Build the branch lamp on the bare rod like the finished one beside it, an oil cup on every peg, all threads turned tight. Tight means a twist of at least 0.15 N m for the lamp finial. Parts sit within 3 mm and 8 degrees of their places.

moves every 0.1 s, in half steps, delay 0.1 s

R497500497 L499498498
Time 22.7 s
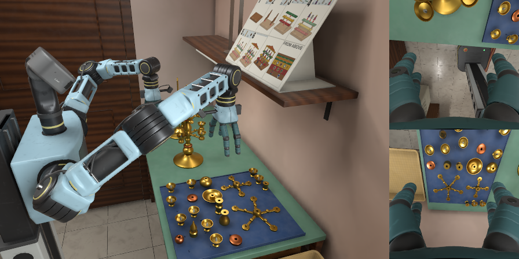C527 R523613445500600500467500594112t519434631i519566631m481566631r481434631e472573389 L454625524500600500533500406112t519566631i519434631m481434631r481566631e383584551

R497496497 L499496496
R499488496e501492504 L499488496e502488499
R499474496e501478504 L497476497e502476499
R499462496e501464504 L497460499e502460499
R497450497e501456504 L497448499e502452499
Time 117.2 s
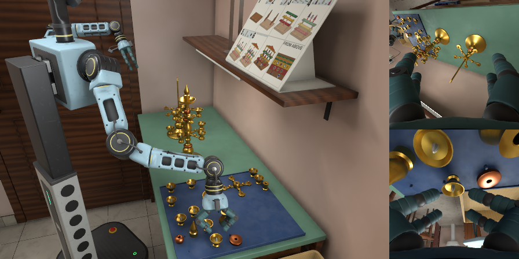C527 R517683415505591460599500513037t519474611i519526611m481526611r481474611e440615443 L411593630541581457492550586112t519566631i519434631m481434631r481566631e315551632

R498500501
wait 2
R498510494
R497522486
R498536477
R498542471
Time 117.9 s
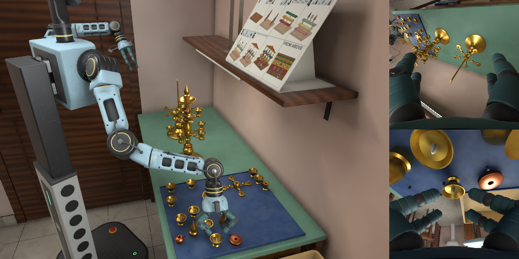C527 R517684414505591460599500513037t519474611i519526611m481526611r481474611e440615444 L411593630541581457492550586112t519566631i519434631m481434631r481566631e315551632

R500542470
R501538474
R501530478
R501520485
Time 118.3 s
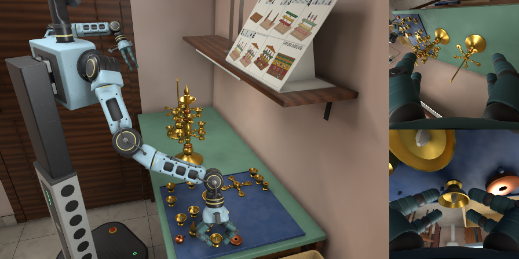C527 R517692409505591460599500513037t519474611i519526611m481526611r481474611e444614445 L411593630541581457492550586112t519566631i519434631m481434631r481566631e315551632

R499510492
hold
R497500499
hold
hold
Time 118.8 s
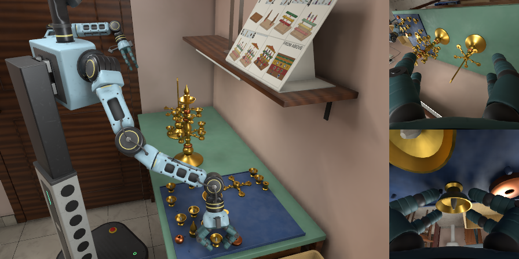C527 R517694407505591460599500513037t519474611i519526611m481526611r481474611e446614446 L411593630541581457492550586112t519566631i519434631m481434631r481566631e315551632

R499500498t500503498i500497498m500497498r500503498
R499502498500498500500
Rt500504499m500497499r500504499
R498500501500496500500t500505500i500496500m500495500r500505500
R498498501500496500500t500499500i500495500m500495500r500505500
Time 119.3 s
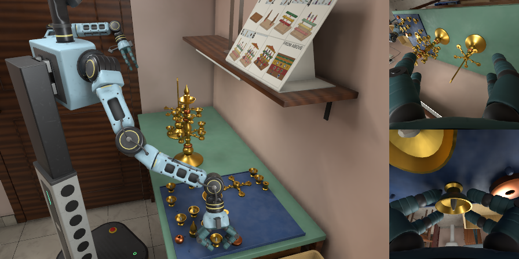C527 R517695407506591460599500514031t519476609i519524609m481523609r481477609e446614447 L411593630541581457492550586112t519566631i519434631m481434631r481566631e315551632

R500500500500496500500t500499500i500495500m500495500r500505500
R502500499500496500500i500495500m500495500r500505500
Ri500495500m500495500r500505500
Ri500495500m500495500r500505500
